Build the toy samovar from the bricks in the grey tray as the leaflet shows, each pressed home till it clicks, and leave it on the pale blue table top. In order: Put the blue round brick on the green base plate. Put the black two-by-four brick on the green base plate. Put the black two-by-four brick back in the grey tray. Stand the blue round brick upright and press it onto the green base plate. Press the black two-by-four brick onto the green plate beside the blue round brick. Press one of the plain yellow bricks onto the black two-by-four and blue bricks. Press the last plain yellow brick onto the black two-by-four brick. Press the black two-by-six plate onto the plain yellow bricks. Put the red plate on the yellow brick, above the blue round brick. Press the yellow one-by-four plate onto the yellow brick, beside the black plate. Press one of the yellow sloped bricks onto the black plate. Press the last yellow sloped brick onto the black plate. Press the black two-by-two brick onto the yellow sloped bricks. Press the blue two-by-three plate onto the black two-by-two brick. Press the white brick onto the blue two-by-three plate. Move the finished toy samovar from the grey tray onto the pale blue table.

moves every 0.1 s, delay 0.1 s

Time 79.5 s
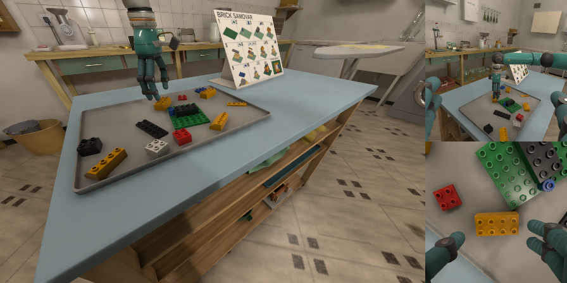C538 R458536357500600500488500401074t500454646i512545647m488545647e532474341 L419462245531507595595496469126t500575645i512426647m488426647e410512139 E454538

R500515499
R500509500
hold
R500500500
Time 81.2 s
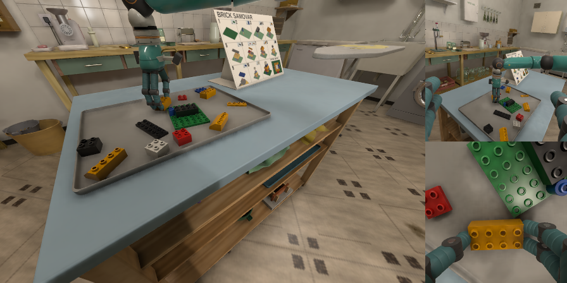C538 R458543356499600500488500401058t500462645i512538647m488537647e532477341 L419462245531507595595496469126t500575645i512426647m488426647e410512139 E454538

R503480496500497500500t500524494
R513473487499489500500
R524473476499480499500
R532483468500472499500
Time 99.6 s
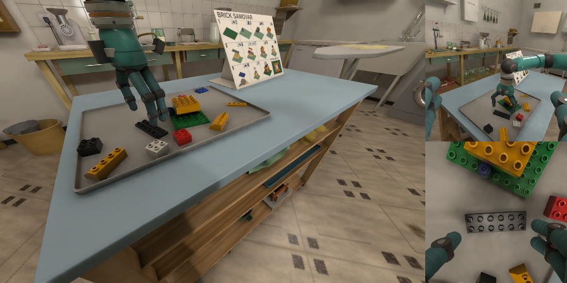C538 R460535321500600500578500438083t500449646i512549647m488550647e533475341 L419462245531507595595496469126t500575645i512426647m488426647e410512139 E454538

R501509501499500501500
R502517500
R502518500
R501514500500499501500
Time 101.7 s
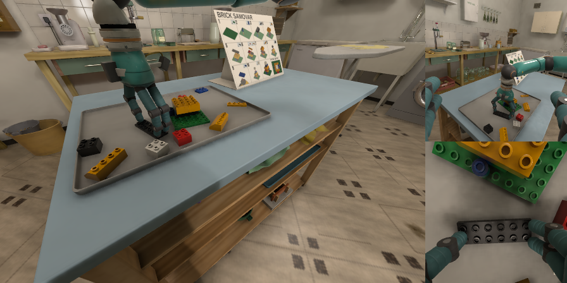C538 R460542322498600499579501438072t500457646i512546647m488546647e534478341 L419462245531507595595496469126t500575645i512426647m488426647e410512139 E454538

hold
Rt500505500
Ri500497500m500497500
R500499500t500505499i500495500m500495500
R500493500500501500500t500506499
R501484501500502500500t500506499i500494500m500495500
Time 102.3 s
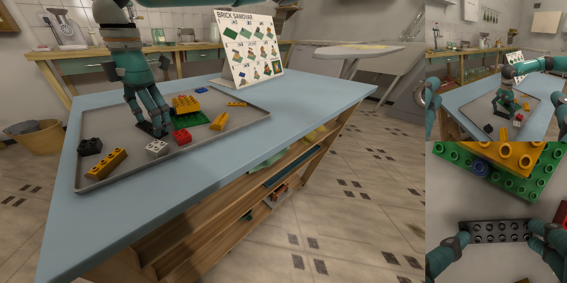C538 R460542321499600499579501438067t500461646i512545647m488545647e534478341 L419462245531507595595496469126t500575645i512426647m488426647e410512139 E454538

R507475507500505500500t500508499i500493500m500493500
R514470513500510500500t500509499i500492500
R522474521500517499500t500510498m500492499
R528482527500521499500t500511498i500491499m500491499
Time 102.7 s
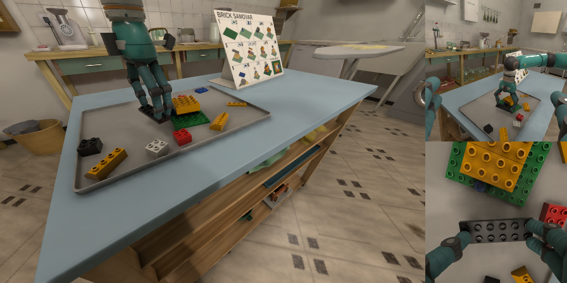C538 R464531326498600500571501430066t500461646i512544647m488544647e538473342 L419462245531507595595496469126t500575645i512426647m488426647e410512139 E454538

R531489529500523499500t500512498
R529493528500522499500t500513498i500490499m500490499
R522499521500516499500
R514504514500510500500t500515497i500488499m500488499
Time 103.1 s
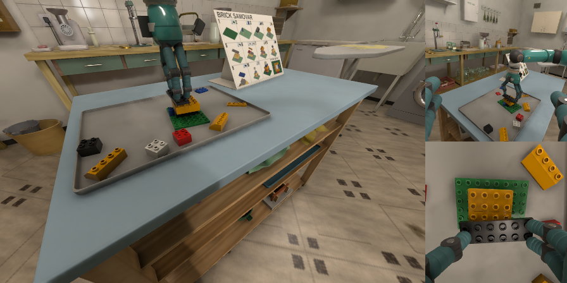C538 R477527338500600500545500411066t500461645i512544647m488544647e551468343 L419462245531507595595496469126t500575645i512426647m488426647e410512139 E454538

R506504506500505500500
Rt500517497i500487499m500487499
R500500500
Rt500519496i500485498m500485498
hold
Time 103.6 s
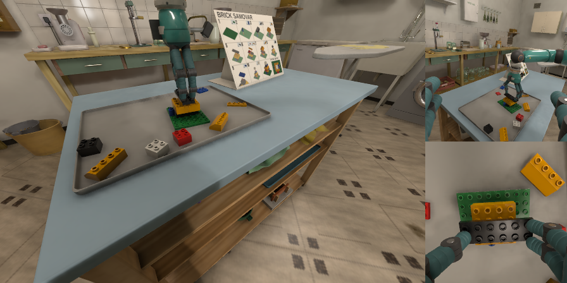C538 R479528340500600500539500408066t500461645i512544647m488544647e555467343 L419462245531507595595496469126t500575645i512426647m488426647e410512139 E454538

R500503502t500521495i500484498m500484498
R500506504499499501500
R500506503t500523495i500482498m500483498
R501505501
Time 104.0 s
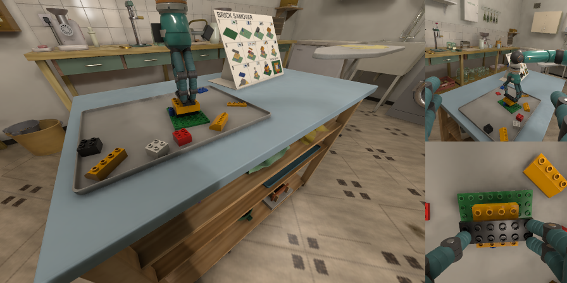C538 R479530341499600499540499408066t500461645i512544647m488544647e555468343 L419462245531507595595496469126t500575645i512426647m488426647e410512139 E454538

Rt500524494i500481498m500481498
hold
hold
R500506500
R500511500
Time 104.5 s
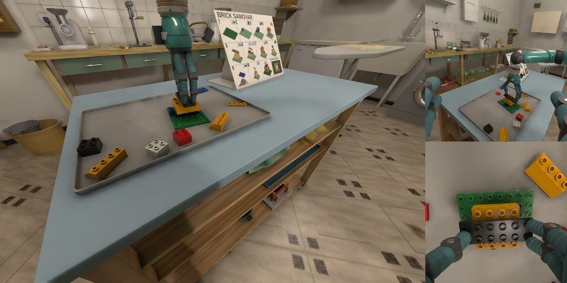C538 R479530341499600499540499408066t500461645i512544647m488544647e556468343 L419462245531507595595496469126t500575645i512426647m488426647e410512139 E454538

R501516500
R501519500
R501518499
R501517499
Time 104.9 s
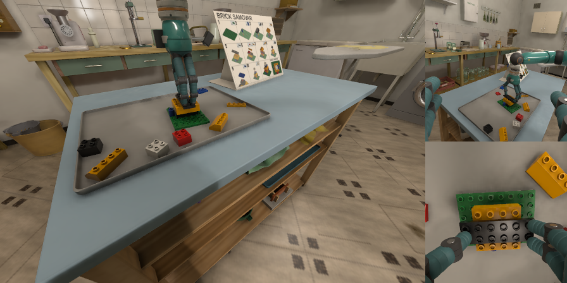C538 R479532342499600499540499408066t500462645i512545646m488545646e555469343 L419462245531507595595496469126t500575645i512426647m488426647e410512139 E454538

R501513499
R501509499
R501505499
R501501499
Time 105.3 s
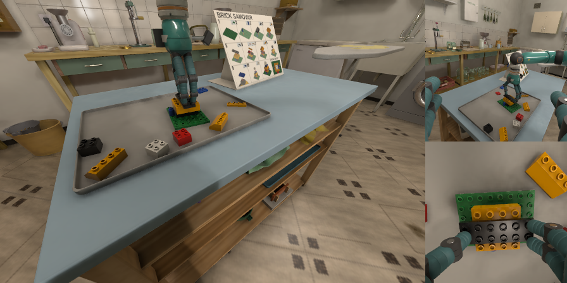C538 R479531341499600498540498408066t500462645i512545646m488545646e555469343 L419462246531507595595496469126t500575645i512426647m488426647e410512139 E454538

R500500499
hold
hold
hold
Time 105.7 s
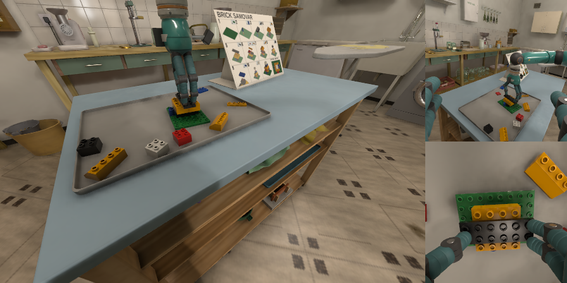C538 R479531341499600498540499408066t500462645i512545647m488545647e555469343 L419462245531507595595496469126t500575645i512426647m488426647e410512139 E454538

hold
R501500499t500516498i500486499m500486499
Rt500501500i500496500m500496500
R501500499t500490501i500503500m500503500
R500499499t500488500i500505500m500505500
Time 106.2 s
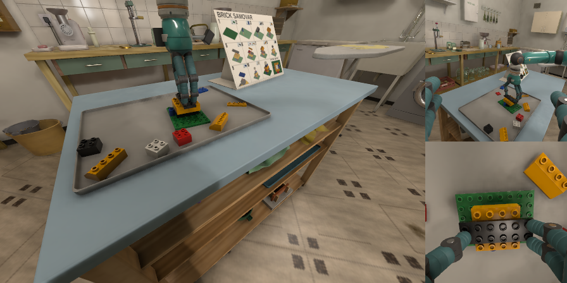C538 R480531340499600498540499408066t500461645i512544647m488544647e556469343 L419462245531507595595496469126t500575645i512426647m488426647e410512139 E454538

R500497499t500487500i500506500m500506500
R500492499t500494500i500503500m500503500
R500490499t500499500
R500493500
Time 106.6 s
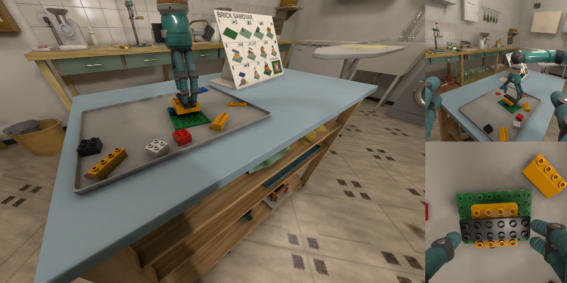C538 R480529340499600499540499408083t500449646i512549647m488549647e556468343 L419462245531507595595496469126t500575645i512426647m488426647e410512139 E454538

hold
R500500500
hold
R500500501t500505500i500496500m500496500
R498497506500501500500t500513500i500488500m500488500
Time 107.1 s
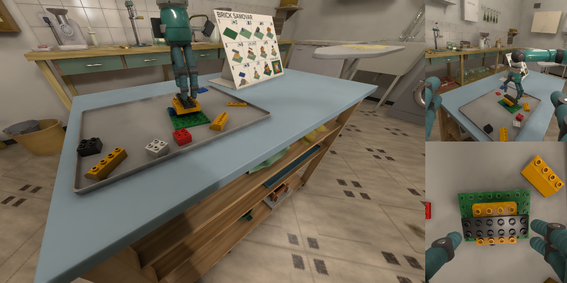C538 R480527340499600499540499408082t500450646i512549647m488549647e556467343 L419462245531507595595496469126t500575645i512426647m488426647e410512139 E454538

R496494513500503500500t500512500
R495497519500504500500i500488500m500488500
R494501524500504500500t500509500i500488500m500488500e493498501
R494503526501504500500t500511500i500488500m500488500
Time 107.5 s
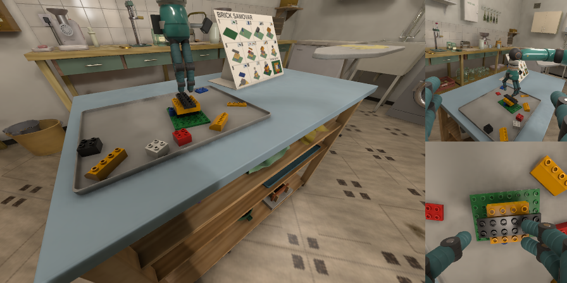C538 R478526346499600499536499407057t500462646i512536647m488536647e555467343 L419462245531507595595496469126t500575645i512426647m488426647e410512139 E454538

R493503526501505500500t500512500i500488500m500488500
R493504526501505500500t500512500i500488500m500488500
R493505525501505500500t500503499i500498499m500498499
R493504525501505500500t500510497i500492498m500493498
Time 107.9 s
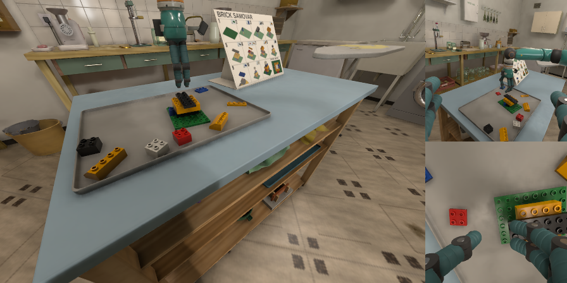C538 R475527358499600499529499404030t500475646i512523647m488523647e550467343 L419462245531507595595496469126t500575645i512426647m488426647e410512139 E454538

R493504526501505500500t500503500i500498500m500498500
R494505526501505500500t500509498i500493499m500492499
R494507524501504500500t500500501i500499501m500499501
R495512517500503500500t500504499i500497499m500497499
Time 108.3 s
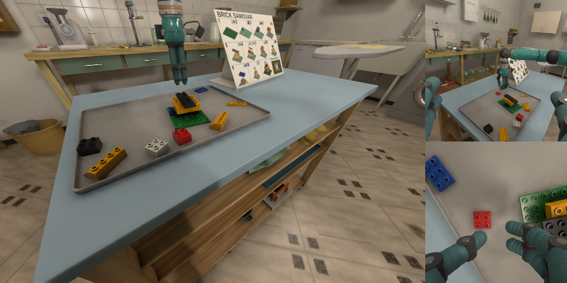C538 R472530369500600500522500402019t500482644i512518646m488518646e544469343 L419462245531507595595496469126t500575645i512426647m488426647e410512139 E454538

R497515511500502500500t500510496i500491497m500492497
R499511505t500501500i500499500m500499500
Rt500504499i500496499m500495499
Rt500493503i500505502m500504502
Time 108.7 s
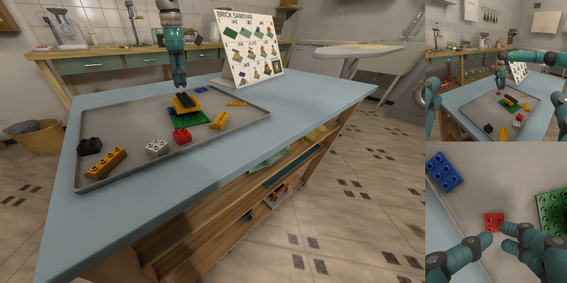C538 R471534373500600499520500402010t500487643i512514645m488514645e540471343 L419462245531507595595496469126t500575645i512426647m488426647e410512139 E454538

hold
R500502500m500504502
R500509501t500498501
R499517501
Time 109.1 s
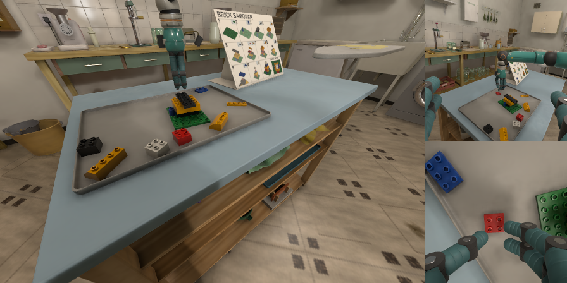C538 R471535373500600500520500402018t500481645i512517646m488517646e540471343 L419462245531507595595496469126t500575645i512426647m488426647e410512139 E454538

R500519501
R500516500
R500509500501500501500
R500503500
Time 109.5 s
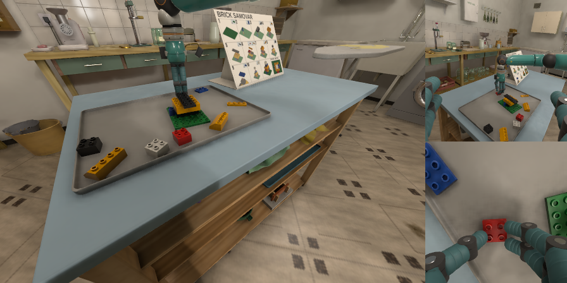C538 R471542373500600500520500402019t500481645i512518646m488517647e539475342 L419462245531507595595496469126t500575645i512426647m488426647e410512139 E454538

R500500500
hold
Rt500504500i500497500m500495500
Rt500505500i500496500m500494500
Ri500496500
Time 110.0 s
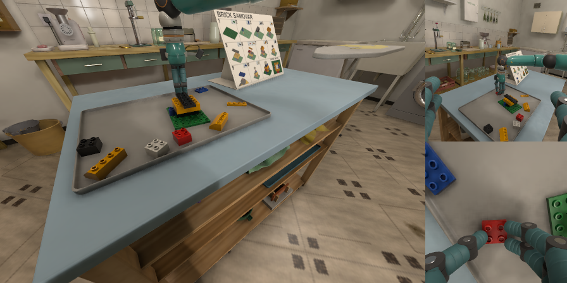C538 R471543373499600500520501402018t500482645i512517646m488517647e540475342 L419462245531507595595496469126t500575645i512426647m488426647e410512139 E454538

Rt500505500i500496500m500494499
Rt500505500i500496500m500494499
Rt500502500i500496500m500499500
Rt500500499i500496501
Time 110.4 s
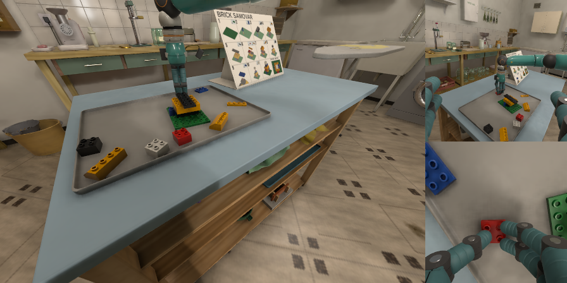C538 R471542373499600501520501402008t500486646i512513646m488511647e540475342 L419462245531507595595496469126t500575645i512426647m488426647e410512139 E454538

Ri500496500
Rt500506498i500497499m500496499
Rt500515495i500492496m500490496
Rt500523490i500486493m500484493
Rt500524488i500484492m500482492
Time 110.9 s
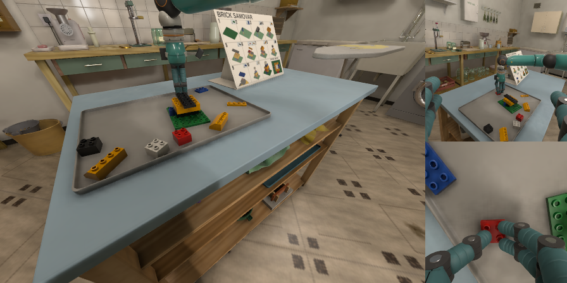C538 R471542373499600501520501402007t500487646i512511647m488511647e540475342 L419462245531507595595496469126t500575645i512426647m488426647e410512139 E454538

R500500500
R500493499
R500483498
R500471493500499500500
R500465485499498499500
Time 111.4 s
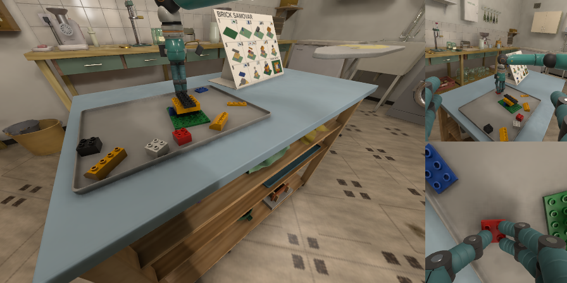C538 R471539373499600501520501402007t500487646i512511647m488511647e540473342 L419462246531507595595496469126t500575645i512426647m488426647e410512139 E454538

R500469472499495499500
R501479461499493500500
R501489455499492500500
R502496453499492499500
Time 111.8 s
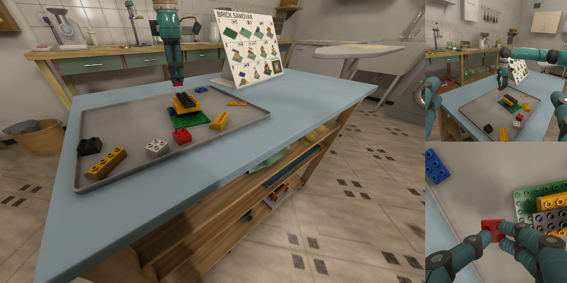C538 R471526362499600500526500404007t500487646i512511647m488511647e545468343 L419462245531507595595496469126t500575645i512426647m488426647e410512139 E454538

R502500453500492499500
R501501456499493499500
R500504468499495499500
R500507480499497500500
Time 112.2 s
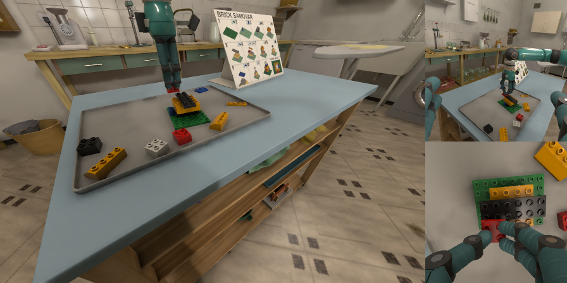C538 R472525342500600500537500407007t500487646i512511647m488511647e547468343 L419462245531507595595496469126t500575645i512426647m488426647e410512139 E454538

R500506491
hold
R500500500
hold
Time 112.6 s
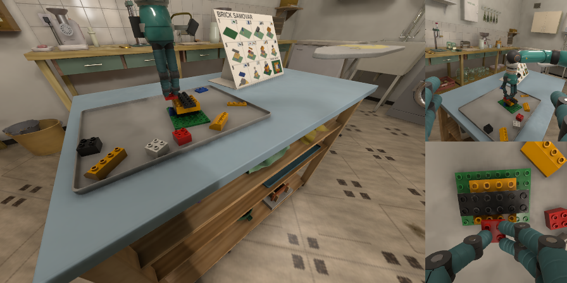C538 R472527336500600500540500408007t500487646i512511647m488511647e547469343 L419462245531507595595496469126t500575645i512426647m488426647e410512139 E454538

R501500500500499500500
R502504500500498501500
R503507499501498501500
R503508500501498501500
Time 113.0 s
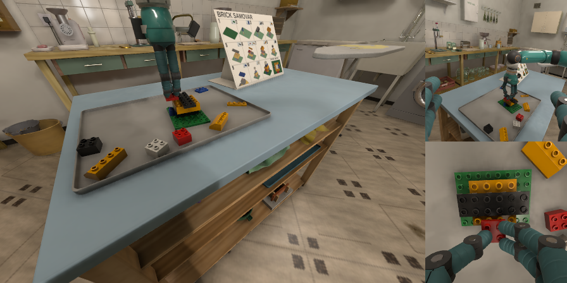C538 R472528336499600500541500409007t500487646i512511647m488511647e548469343 L419462245531507595595496469126t500575645i512426647m488426647e410512139 E454538

R502506500
hold
R500501500
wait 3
R500500500
R500500500501501501500
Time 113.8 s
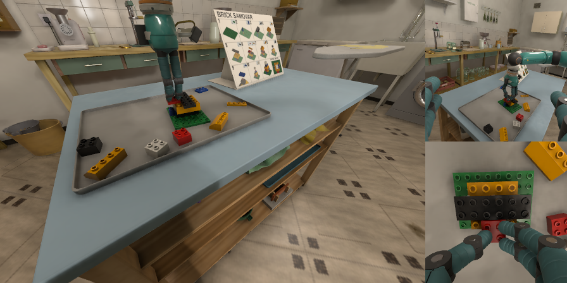C538 R473530336499600501542501409007t500487646i512511647m488511647e549470343 L419462245531507595595496469126t500575645i512426647m488426647e410512139 E454538

R500500499502502503500
R500501500
R500502500
hold
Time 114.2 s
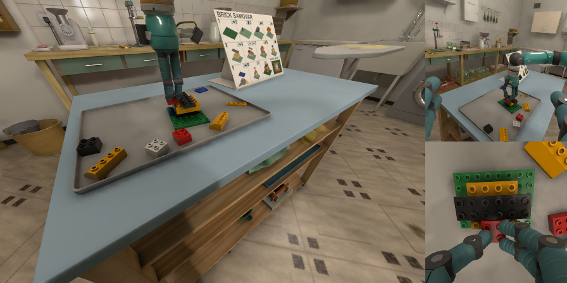C538 R473530336496600502541504409007t500487646i512511647m488511647e550470343 L419462245531507595595496469126t500575645i512426647m488426647e410512139 E454538

hold
R500505501
R500509501
R500510501
R501512501
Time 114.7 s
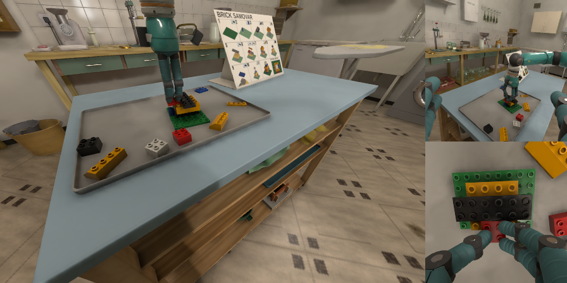C538 R473531336496600502541504409007t500487646i512511647m488511647e550470343 L419462245531507595595496469126t500575645i512426647m488426647e410512139 E454538

R501513501
R501512501500500499500
R501507501
R501503501
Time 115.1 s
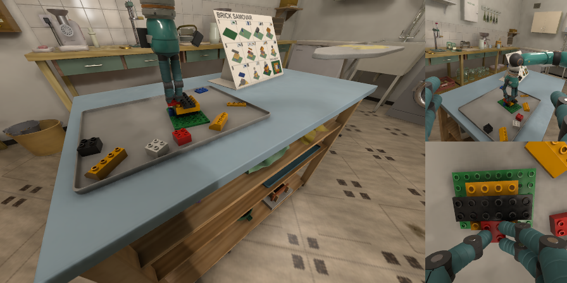C538 R473531337495600503541505409007t500487646i512511646m488511647e550470343 L419462245531507595595496469126t500575645i512426647m488426647e410512139 E454538

R500502501
hold
hold
hold
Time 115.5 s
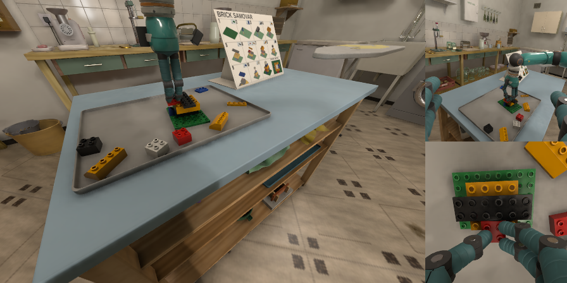C538 R473531336496600503541504409007t500487646i512511646m488511647e550470343 L419462245531507595595496469126t500575645i512426647m488426647e410512139 E454538

R501501501m500483492
Rt500517491i500489495m500488494
R500500501t500505497i500498499m500498498
Rt500496499i500505500m500505499
R499498501t500495500i500506500m500506500
R500495501t500494500i500507500m500507500
R505490502500501500500t500497501i500504501m500504501
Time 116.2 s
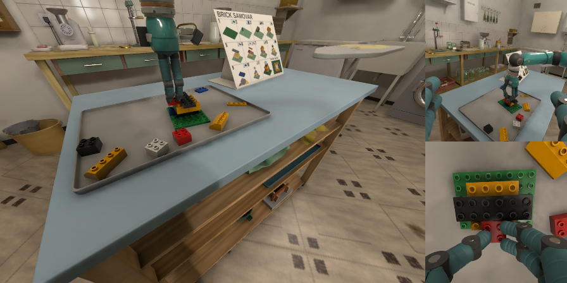C538 R473530337496600503541504409012t500485645i512514646m488513646e550470343 L419462245531507595595496469126t500575645i512426647m488426647e410512139 E454538

R512488505500504500500t500499500i500501500m500501500
R526492512499508500500e526486499
R539499519499511499500i500499500e537484496
R547503522499513499500
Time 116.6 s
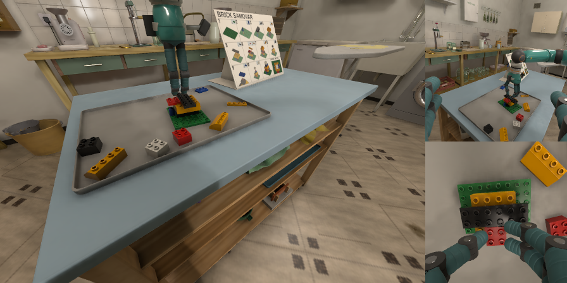C538 R479527339496600503535504406018t500482646i512517647m488517647e556466343 L419462245531507595595496469126t500575645i512426647m488426647e410512139 E454538

R549504523499514499500
R549505523499514499500
R548503523499514499500
R547505522499514499500
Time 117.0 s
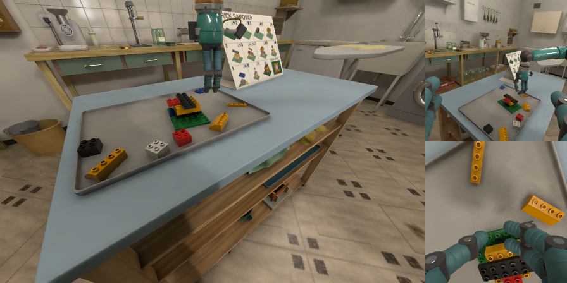C538 R499529349498600502516502401018t500482645i512517647m488517646e574460338 L419462245531507595595496469126t500575645i512426647m488426647e411512139 E454538

R543507521499513499500
R531511515500509499500
R517515508500505499500
R507511503
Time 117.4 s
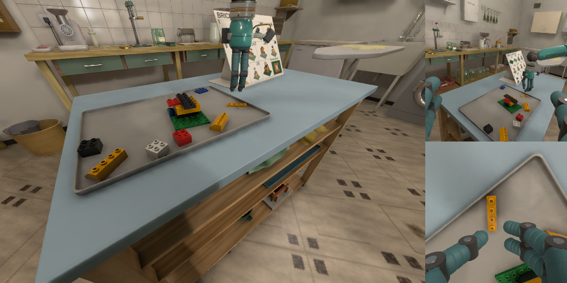C538 R517532357500600500498500400018t500482645i512517647m488517646e585453333 L419462245531507595595496469126t500575645i512426647m488426647e410512139 E454538

hold
hold
R499500500
R499501500t500504500i500496500m500496500
